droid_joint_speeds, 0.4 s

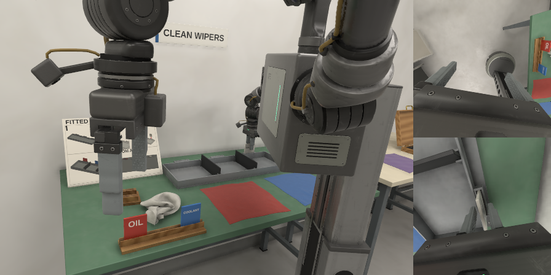R joints 89 111 -130 70 -51 14 25, 47 -795 74, 0 0 -100, 47 -88 0, 26. L joints -16 135 16 118 -62 34 139, 407 451 419, 0 0 -100, 0 -100 0, 110. Torso joints 845. Base. Camera 311 787 583, -1 -96 -28, -100 -1 6

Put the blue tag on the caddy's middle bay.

[-0.07, 0.03, 0.13, 0.05, -0.06, -0.02, -0.01, 0.76, 0.00, -0.01, -0.01, 0.00, 0.00, 0.00, -0.01, 0.00, 0.000, 0.000, 0.000, 0.000]
